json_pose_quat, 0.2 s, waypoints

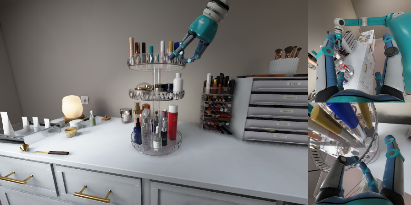R 582 -23 381, 44 50 -75, -36 -67 -65, 5, tips 0 -11 122, 76 0 122, 0 7 120, -84 0 118. L 227 231 475, 32 -93 -18, -84 -37 40, 126, tips 0 73 123, 73 0 123, 0 -73 123, -73 0 123. Camera 168 16 295, 97 17 -19, 17 -98 0
{"right": {"position": [0.582, -0.023, 0.381], "rotation": [0.319, -0.901, 0.251, -0.153], "gripper": 0.005, "thumb": [0.000, -0.011, 0.122], "index": [0.076, 0.000, 0.122], "middle": [0.000, 0.007, 0.120], "ring": [-0.084, 0.000, 0.118]}, "left": {"position": [0.227, 0.231, 0.475], "rotation": [0.473, 0.705, -0.303, 0.432], "gripper": 0.126, "thumb": [0.000, 0.073, 0.123], "index": [0.073, 0.000, 0.123], "middle": [0.000, -0.073, 0.123], "ring": [-0.073, 0.000, 0.123]}}

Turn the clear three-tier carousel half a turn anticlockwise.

{"right": {"position": [0.597, -0.028, 0.381], "rotation": [0.326, -0.912, 0.197, -0.154], "gripper": 0.000, "thumb": [0.000, 0.000, 0.116], "middle": [0.000, -0.006, 0.112], "ring": [-0.085, 0.000, 0.118]}, "left": {"position": [0.228, 0.231, 0.475]}}
